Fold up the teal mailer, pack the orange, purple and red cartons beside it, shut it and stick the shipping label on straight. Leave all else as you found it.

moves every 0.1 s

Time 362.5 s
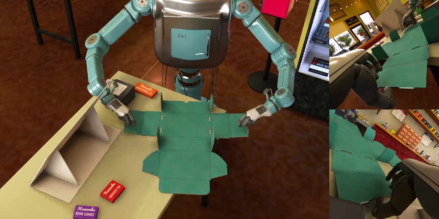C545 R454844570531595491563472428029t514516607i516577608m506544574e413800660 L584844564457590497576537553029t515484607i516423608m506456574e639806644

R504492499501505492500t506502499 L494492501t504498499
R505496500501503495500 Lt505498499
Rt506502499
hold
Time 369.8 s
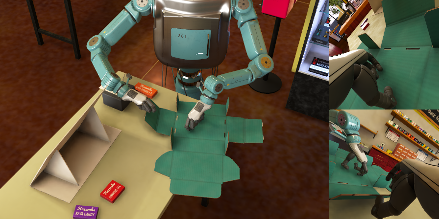C545 R480826571551585488560454435028t516517606i516577608m506544574e415801657 L529849568500600499567501574028t516483607i516423607m506456574e608806623

R522479495503506501500
R524480495503506501500
R527481495502504502500 Lt502501500
R530482495501502503500
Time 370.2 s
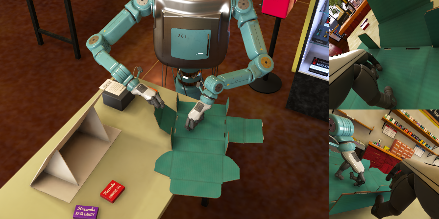C545 R490817569548587488557458429027t517518606i516577608m506544574e416796652 L529849568500600499567500574028t516483607i516423607m506456574e608806623

R533485495501501504500t500499500
R535489495501500505500
R535493495501500505500e518490478
R530496496501500505500t500499500
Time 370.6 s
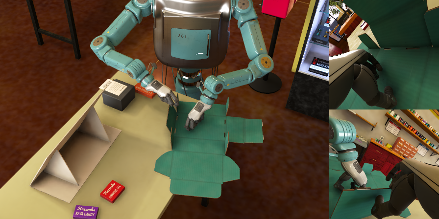C545 R505813567542590489560464428028t516517606i516577608m506544574e422792643 L529849568500600499567501574028t516483607i516423607m506456574e608806623

R504498499500500501500t500499500
R476500502499500496500
R458503504499501494500t500499500
R455504505499500493500 Lt502502500
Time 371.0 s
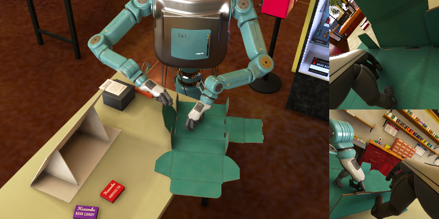C545 R495813568546588488557460428029t516516607i516577608m506544574e419792647 L529849568500600499567501574028t516483607i516423607m506456574e608806623

R459500505500500495500
R466495504500500497500
R481494502 Li499499501
R493498500t500501500
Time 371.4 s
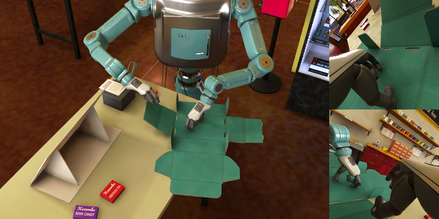C545 R484811570550586488556458429029t516516607i516577608m506544574e413793654 L529849568500600499567501574028t516483607i516423607m506456574e608806624

Lt501502500i500499501
hold
R503500499 L503503501
R517499498501502503500 L514489499500502504500
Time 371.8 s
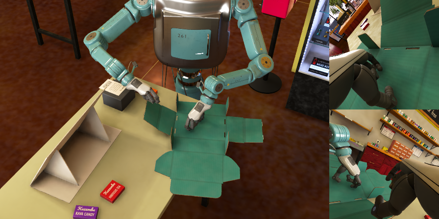C545 R484811569549586488556458428028t516517607i516577608m506544574e413793654 L529848568499600500567501574029t517484607i516422608m506456574e608805623

R533499497503503507500 L526472497499504508500
R542501498503504509500e515488476 L538465494499505510500t499500500i500501500
R543506498503504509500 L543469493499506510500t499499500
R541510498503504508500 L547477492499506509500i500501499
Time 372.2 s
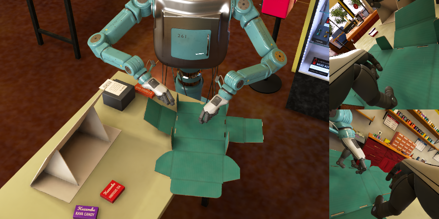C545 R501813568537592490557469424028t516517607i516577608m506544574e419789645 L545835566485599498572512568029t516484607i516423608m506456574e623801627

R541512498503504508500 L549482492499506509500
R540515498503505509500 L552487492499505510500
R539518498503505509500 L552490491499505510500
R538520498503504508500 L553495491499506510500
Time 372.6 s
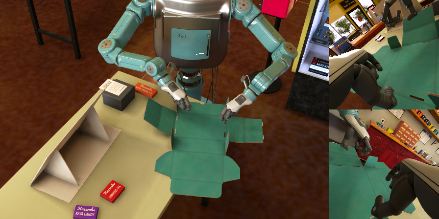C545 R517820568525597492555479419028t516517607i516577608m506544574e432790635 L566830562472596498575523562028t516483607i516423607m506456574e636798635

R536521498503504508500 L553498491499506510500
R534524499503504509500 L552502491498505509500
R532527499503504509500 L552505491498505509500
R529530499503504508500e537503490 L551511491499506509500
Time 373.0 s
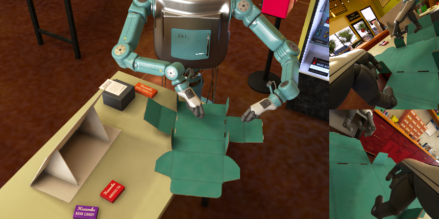C545 R531831567512599496552490415028t516517607i516577608m506544574e448792629 L588831558458591499575535556028t516483607i516423607m506456574e640799640

R525532499503504508500 L548516491499506509500
R517528499502503507500 L535519493499505507500
R509524499502503505500 L522522495499504505500
R505521499502502504500 L515522496499503504500
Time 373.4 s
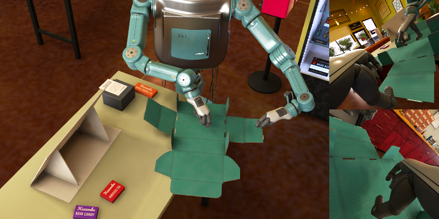C545 R537842567503600499548498412028t516517607i516577608m506544574e460794627 L601839556448586500574545550028t516483607i516423607m506456574e634799634

R504519499501502504500 L512521497499502504500
R503515500 L506519499
R501511501 L500517500
R500509500500500500500 L498515500
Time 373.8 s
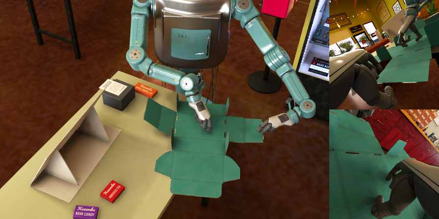C545 R538847567500600500547500412028t516517607i516577608m506544574e464796627 L603845556446584500573547549028t516483607i516423607m506456574e626797627

R500508500 L497513501e481490483
R500505500 L498508501e486491488
Le494496495
Rt500499500
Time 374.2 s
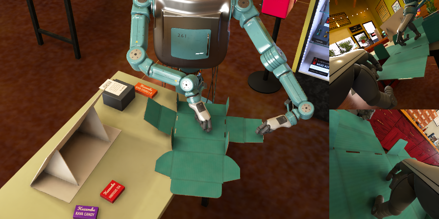C545 R538849567500600499547499412028t516517607i516577607m506544574e465797628 L602849556446584501574547549028t516483607i516423607m506456574e620794622

hold
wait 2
R499504501 L500501500
R495504502 L496502500e515516515
R491504503 L489501502e526527528
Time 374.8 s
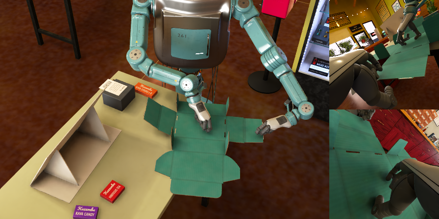C545 R538849567500600499547499412028t516517606i516577607m506544574e464797628 L602849556446584501574547549028t516483607i516423607m506456574e622796624

R488504503t499498500 L486499505e523523527
R485503504501499500500 L483498506
R481503505 L480499506500499501500
R480503505 L478499507
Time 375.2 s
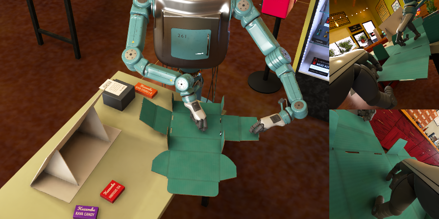C545 R532849569500600500548500412028t515517607i516577607m506544574e458797629 L595849558446584501574547549028t516483607i516423607m506456574e630804634

R480503506500499500500 L477499508500499500500
R480503506e479499504 L476499508
R479503506 L476499508500499500500
R484504504t501498500 L481499506500499501500
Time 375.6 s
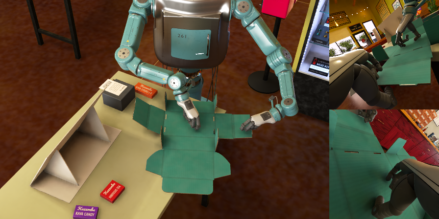C545 R524849571500600499549499413028t515517607i516577607m506544574e450797630 L585848561447585500573546550028t516483607i516423607m506456574e633808640

R492505502 L491500503
R498506501
L500500499
hold
hold
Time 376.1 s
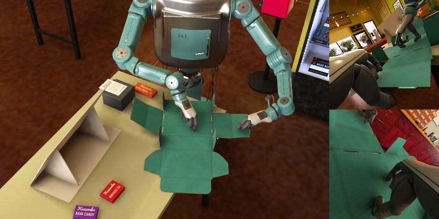C545 R523849571500600500549499413028t516517607i516577607m506544574e448797631 L582848562446584500572547551028t516483607i516423607m506456574e633809641

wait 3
L500501498
Ri500501501
hold
hold
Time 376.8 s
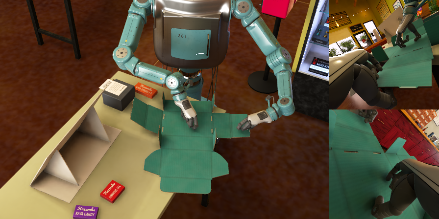C545 R523849571500600500549499413028t516517607i516577608m506544574e448797631 L582848562446584500572547551028t516483607i516423607m506456574e633809641

L500499504500498500500
L499495507500497500500
L498486506
L495476503
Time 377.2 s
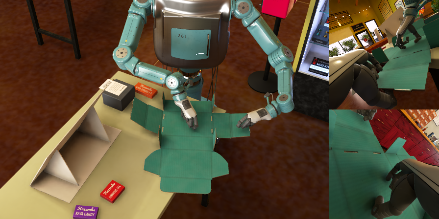C545 R523849571500600499549499413028t516517607i516577608m506544574e448797631 L582845564446584498571547552028t516483607i516423607m506456574e636809644

L493469501
L490466500500500500500
L485465500500500499500
L481467501e506485495
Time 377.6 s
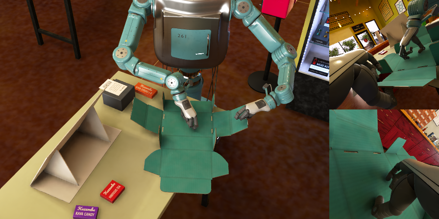C545 R523849571500600499549499413028t516517607i516577608m506544574e448797631 L578832564447585498571546552029t516483607i516423607m506456574e640805644

L476469501500500499500t500500499
Rt501499500i499502500 L472471501500500498500
L468475502500500497500
L466479502500500497500
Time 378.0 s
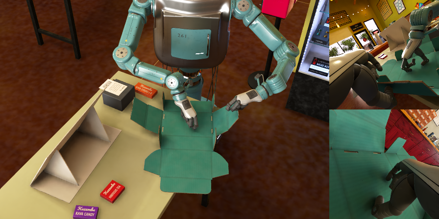C545 R523849571500600500549499413028t516517606i516577607m506544574e448797631 L566819565450586498573544552028t516483607i516423607m506456574e640799640

L465484502500500496500
Rt502499501 L465489501500500495500
L465494501500500494500t501499499
Rt502498501 L470497501500500495500m500501500
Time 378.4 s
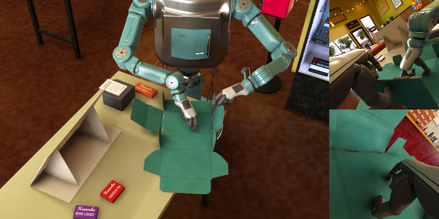C545 R523849571500600499549499413028t516517607i516578607m506544574e448797631 L552813566456590498576539552029t514484607i516423607m506456574e635796633

Ri500500501 L495500499500499500500
L523502497500499504500t502499499
L541504496501500507500t502500500
Ri500500501 L546503496501500507500
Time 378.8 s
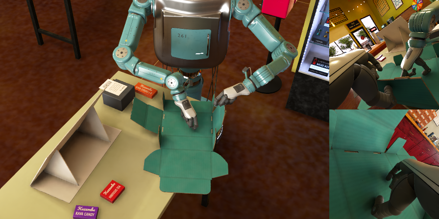C545 R523849571500600499549499413029t516517607i516578608m506544574e448797631 L558813566453588497575541552027t516482606i516423607m506457574e637797636

R499506501i500500501 L542497497501500505500e517497515
L535492497500500503500e514493510
L520493498t499500500
L508498499
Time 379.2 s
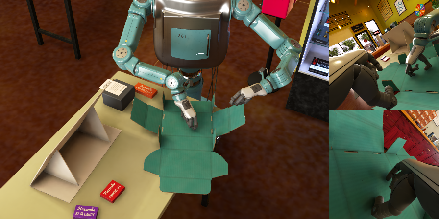C545 R523849571500600499549499413029t516517607i516577608m506544574e448797631 L572811565449586497572545552028t517483606i516423607m506457574e642796640

hold
Rt501498500i500499500
R499503502500499501500
R502485504499495502500
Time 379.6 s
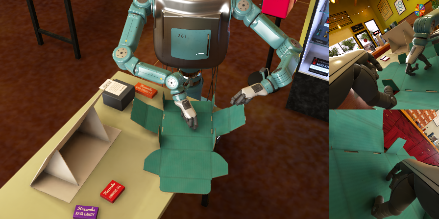C545 R523849571500600499549499413029t517516607i516577608m506544574e448797631 L572811565449586498572545552028t516483606i516423607m506457574e643796640

R505463507497490502500
R509449511496488502500t499501500
R512450516496488502500i500501500
R515453519496488502500e499475492
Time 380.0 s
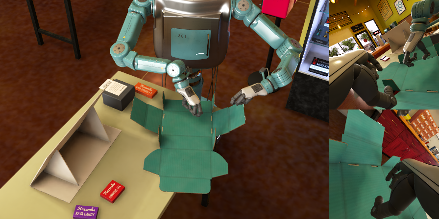C545 R526831576497600494562497422029t516516607i516576608m506544574e446789628 L572811565449586498572545552028t516483606i516423607m506457574e643795640

R516458520496488502500e502476493
R511474514498493502500
hold
hold
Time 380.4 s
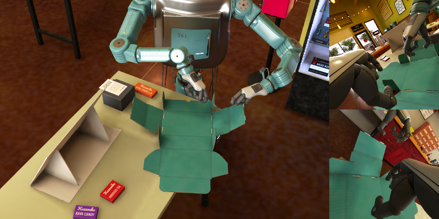C545 R530819581496599490570496429029t516516607i516577608m506544574e447783626 L572811565449586498572545552028t516483606i516423607m506457574e642795640

R500500499
hold
R500500500
Lt500501501i500499502
Lt502505508i499493510
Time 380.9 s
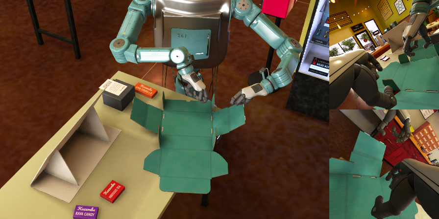C545 R530819581496599490570496429029t516516607i516577608m506544574e447783626 L572811565449586498572545552028t516483607i516423608m506457574e642795640

Lt503514515i499483516
Lt499523515i499478513
Lt498523509i501484507
hold
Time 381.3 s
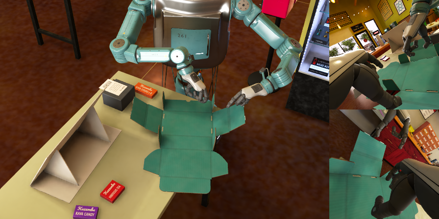C545 R530819581496599490570496429029t516516607i516577608m506544574e447783626 L572811565449586498572545552062t516505624i515399624m506457574e642795640

Lt499507499i501496499
Li500497499
hold
hold
Rt501499503i499503505
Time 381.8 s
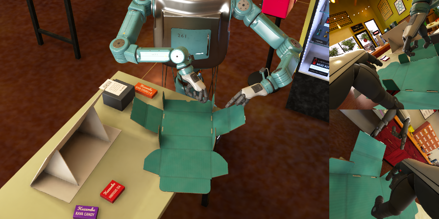C545 R530819581496599490570496429029t516516607i516577608m506544574e447783626 L572811565449586498572545552071t515512623i515394624m506457574e642795640

Rt502492512i498512514
Rt501482516i499522516
Rt497475512i500523509
Rt499481505
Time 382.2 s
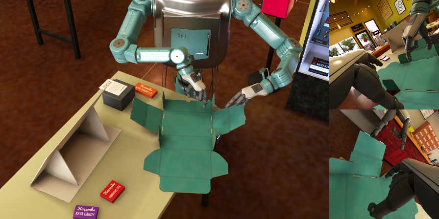C545 R530819581496599490570496429051t518504622i514596624m506544574e447783626 L572811565449586498572545552071t515512623i515394624m506457574e642795640

Rt499489500
Rt500496499i501501500
hold
hold
R503496503499497500500t500506501i500489502 L496496496498501497500t500489502i500511502
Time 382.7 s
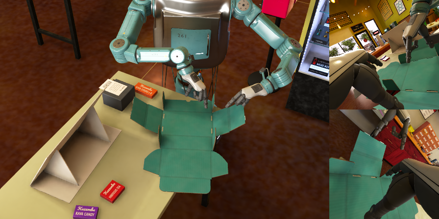C545 R530819581496599490570496429071t516488623i515605624m506544574e447783626 L572811565449586498572545552071t515512623i515394624m506457574e642795640

R505492505498494501500t500511501 L492493492496502495500t500483502i500517502
R507492507497493501500t500515501i500489501 L490494490495503494500t500484501i500516501
R509494509498493501500t499513500i500489500 L490497489495503494500t500488500i500511500
R510495510498494501500t499512500i500489500 L489499488495502494500t500489500i500511500
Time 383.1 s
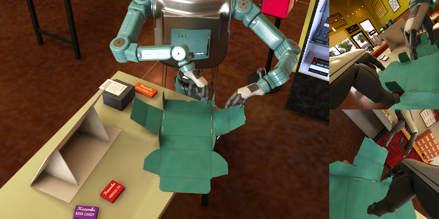C545 R533816584496599487577495436049t516503624i515591626m506544574e447781626 L568809561456589494578542547044t515494625i516413625m506457574e639794635

R510496510498494502500t500513500i500490500 L489500488495502494500t500487500i500512500
R510497510498493502500t500513500i500489500 L489501489495503494500t500488500i500511500
R510498510498493501500t500511500i500489500 L489501489495503494500t500490500i500512500
R510499510498494501500t500509500i500488500 L489501488494502494500t500491500i500505500
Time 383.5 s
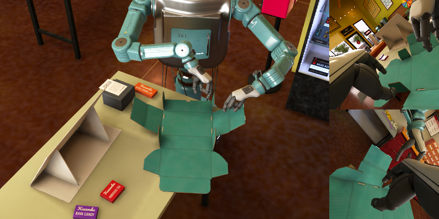C545 R537815588495598483582495444028t515518624i515577626m506544574e450780625 L564810555463592489583538541024t515481625i516427626m506457574e633792630

R509499510498494501500t500508500i500494500 L489502488494502494500t500493500i500506500
R510499510497493501500t500504500i500493500 L489502489495503494500t500497500
R510500510497493501500t500503500 L489504489495503494500t500498499i500505499
R510501510498494501500t500502499i500495499 L489504489495502494500t501490497i501512497m500500498
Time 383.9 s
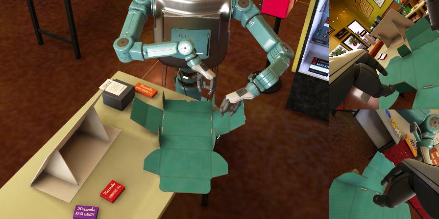C545 R541815592495598478588494452017t515524625i515568626m506544574e452780624 L560811550471594483588533534015t515474625i516432626m506457574e628791625

R510501510498494501500t501511498i501489497m500500498 L489504489495502494500t500497499i500504499m500499500
R510502510498493502500t500502500i499500500m500500501 L490504489495503494500t500493499i500507499m500500498
R510502509498493502500m500500501 L490506489494503494500t499504502i499494502m500500501
R510503509498494501500 L490507490494503494500t499504501
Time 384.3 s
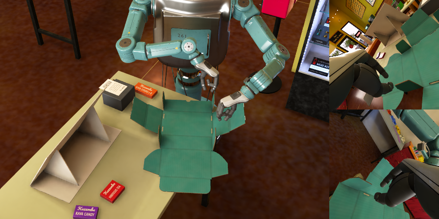C545 R546815596495597475592495461010t515529624i515565625m506543574e454780624 L556813545478595477592528529005t516468623i516439624m506457573e622790621

R509504510498494501500i500502500 L490507490495502494500i499494501
R508506510498494501500 L490507490495502494500
R509506509498493501500 L491508490495503494500
R509507508498493501500 L492509491495503494500
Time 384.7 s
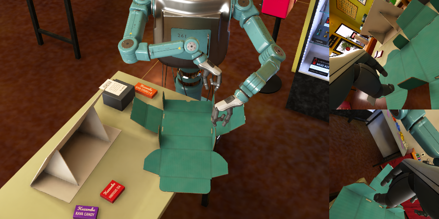C545 R549817600496596472595495470013t515527624i515566625m506544574e457781624 L552816541486594470595521523013t515473624i515433625m506457574e616789619

R508509508498494501500 L491511492495502494500
R506511507497494502500e503501499 L492513493494502494500
R505512505497493501500 L494513494494503494500
R503512503498493501500 L496515496495503494500
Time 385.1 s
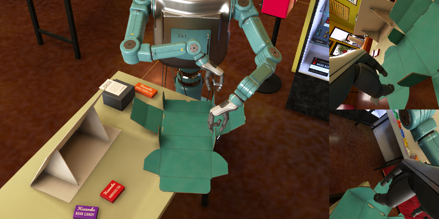C545 R552821602497595467598496479013t515527624i515566625m506544574e458782623 L549821538493593464597515518013t515473624i515433625m506457574e612790617

R501514502498494501500 L497516498495502494500
R500518501 L498519500497501496500
R501522500 L500522500
R500524500 L500524500
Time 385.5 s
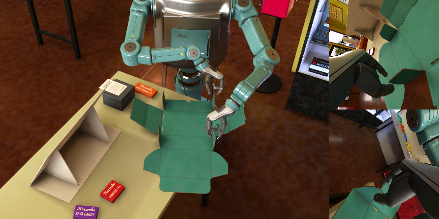C545 R553829603498594466599497485013t515527624i515566625m506544574e458786624 L548829537497591459598510515013t515473624i515433625m506457574e610792618

R500522500 L500522500
R500514500 L500513500
L500505500
hold
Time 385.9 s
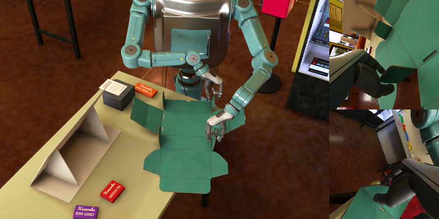C545 R553835603498594466599497484013t515527624i515566625m506544574e458790626 L548835537497591460598510515013t515473624i515433625m506457574e609795618

hold
hold
hold
L500499500
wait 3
Rt500505500i500495500 Lt500495500i500505500
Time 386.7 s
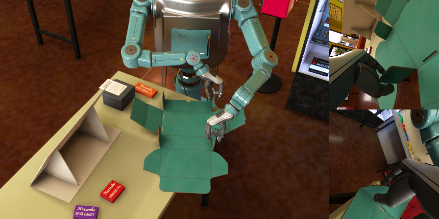C545 R553835603498594466599497484013t515527624i515566625m506544574e458790626 L548835537497591460598510515013t515473624i515433625m506457574e609795618

L500500501
Rt500505500i500495500 Li500506500
Rt500504500i501495500 Lt500496500i501506500
Rt500504500i501495500 Li501506500
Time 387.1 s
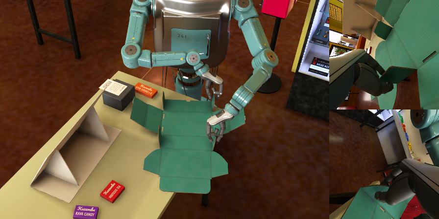C545 R553835603498594466599497484004t515533624i516561625m506544574e458790626 L548835537497591459598510515004t515468624i515440626m506457574e610795619

Rt500504500i501495500 Lt500497500i501506500
Rt500504500i500495500 Lt500496500i501506500
Rt500504500i500495500 Li501506499
Rt500504500i501495500 Lt500496500i500505499
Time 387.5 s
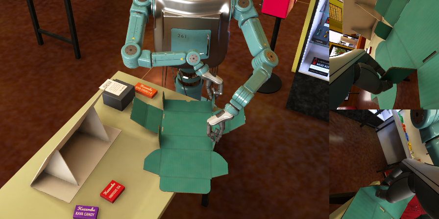C545 R553835603498594466599497484000t516537624i516555626m506544574e458790626 L548835537497591460598510515000t515464624i517447626m506457574e610795619

Rt500505500i501496500 Lt500498500i500502499
Rt500505498i501494498 Lt501489497i502511496m500500499
Rt502517493i503482492m500500497 Lt502478490i504522489m500500497
Rt503528486i505473485 Lt504470485i506530483
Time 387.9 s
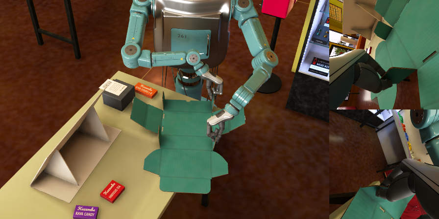C545 R553835603498594466599497484000t515538625i517550625m506544574e458790626 L548835537497591460598510515000t515461624i517449625m506457573e610795619

Rt504533483i506473484m500500497 Lm500500497
Rt504536483i506471484m500500497 Li505529483m500500497
Ri507469483m500500497 Lm500500497
Rt505533484i507468482m500500497 Lm500500497
